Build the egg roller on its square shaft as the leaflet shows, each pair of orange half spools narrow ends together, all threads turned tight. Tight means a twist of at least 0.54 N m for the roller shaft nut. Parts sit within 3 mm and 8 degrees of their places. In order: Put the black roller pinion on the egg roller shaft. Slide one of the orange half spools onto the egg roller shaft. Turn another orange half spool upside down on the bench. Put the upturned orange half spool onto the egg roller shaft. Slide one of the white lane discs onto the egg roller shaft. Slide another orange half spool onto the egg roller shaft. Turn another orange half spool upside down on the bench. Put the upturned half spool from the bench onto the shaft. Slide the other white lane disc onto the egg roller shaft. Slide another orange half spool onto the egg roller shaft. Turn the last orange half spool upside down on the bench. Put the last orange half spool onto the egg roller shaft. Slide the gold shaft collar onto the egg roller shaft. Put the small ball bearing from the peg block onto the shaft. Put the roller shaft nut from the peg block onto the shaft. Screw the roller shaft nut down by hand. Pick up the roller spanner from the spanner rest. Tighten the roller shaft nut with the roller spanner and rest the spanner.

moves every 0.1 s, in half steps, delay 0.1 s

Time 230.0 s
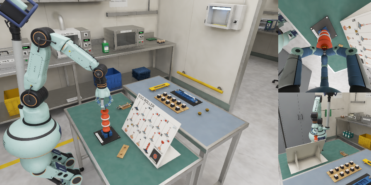C529 R444668501500600500578500437009t500488632i511506632m489506632e371557506

R500500500501606498500
R500500500500604500500
R501500503502604501500
R501500503503604499500
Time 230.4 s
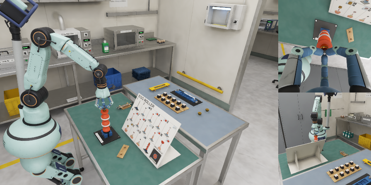C529 R444668501500600500510500401009t500488632i511506632m489506632e371557506

R502500501501604498500t500502499m505497497
R502500501500604500500
R502500501500606500500
R500500500500604500500
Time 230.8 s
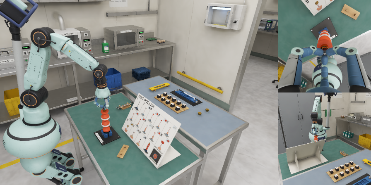C529 R444668501500600500437500422009t500488632i511506632m489506632e371557506

R499500502500606500500
R502500501503596499500
R502500501501562498500
hold
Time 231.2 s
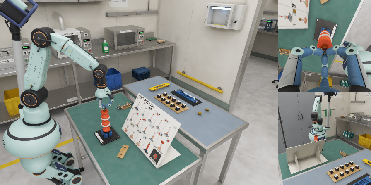C529 R444668501500600500401500483009t500488632i511506633m489506633e371557506

hold
hold
R502502501502500501500t500501499i498499498m503499498
R501504503501492503500t500500499i499500500m501500500
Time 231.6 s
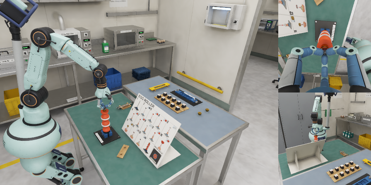C529 R444668502500600500401500487009t500488632i511506632m490506632e371557506

R501504503499452502500t500498500i502501500m498501500
R502502501500412500500t500495500i504502500m496502500
R500502500500390500500m495502500
R500500500500386500500
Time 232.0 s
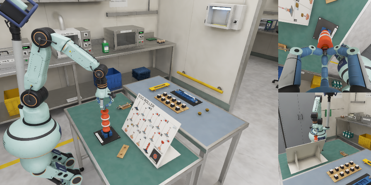C529 R444668502499600500422500438016t500484632i514508632m487508632e372557506

R500500500500386500500m498501500
R500500500500388500500
R500500500498388499500t500499501
R500500500500388500500
